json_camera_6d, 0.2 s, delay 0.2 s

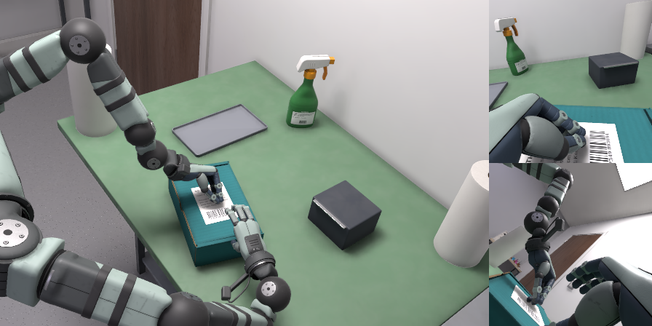R -28 145 1182, -36 -15 92, -11 -97 -20, 63, tips 12 0 104, 18 76 105, 3 76 105, -11 76 102. L -65 88 1286, 44 87 21, -63 46 -62, 0, tips 12 -34 104, 18 -41 105, 4 -41 105, -9 -38 99. Base. Camera 1017, 10 -74 -66
{"right": {"position": [-0.028, 0.145, 1.182], "rotation": [-0.927, 0.179, -0.331, -0.115, -0.972, -0.204], "gripper": 0.063, "thumb": [0.012, 0.000, 0.104], "index": [0.018, 0.076, 0.105], "middle": [0.003, 0.076, 0.105], "ring": [-0.011, 0.076, 0.102]}, "left": {"position": [-0.065, 0.088, 1.286], "rotation": [0.642, -0.146, -0.753, -0.628, 0.464, -0.625], "gripper": 0.000, "thumb": [0.012, -0.034, 0.104], "index": [0.018, -0.041, 0.105], "middle": [0.004, -0.041, 0.105], "ring": [-0.009, -0.038, 0.099]}, "base": [0.000, 0.000, 0.000]}

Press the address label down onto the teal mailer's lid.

{"right": {"position": [-0.019, 0.145, 1.157], "rotation": [-0.926, 0.179, -0.332, -0.115, -0.972, -0.204], "gripper": 0.081, "thumb": [0.012, -0.011, 0.104], "index": [0.018, 0.090, 0.104], "middle": [0.003, 0.089, 0.105], "ring": [-0.010, 0.088, 0.102]}, "left": {"position": [-0.054, 0.110, 1.259], "rotation": [0.644, -0.148, -0.751, -0.629, 0.457, -0.629], "gripper": 0.000, "thumb": [0.013, -0.037, 0.103], "index": [0.017, -0.040, 0.105], "middle": [0.004, -0.041, 0.104], "ring": [-0.010, -0.042, 0.102]}, "base": [0.000, 0.000, 0.000]}
